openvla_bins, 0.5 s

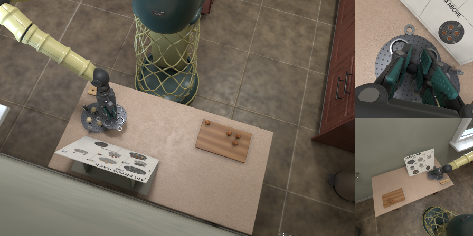R -330 -13 1375, 8 72 69, -97 20 -10, 19. Camera 1442, 3 -32 -95

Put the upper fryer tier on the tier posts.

100 120 130 131 105 61 20
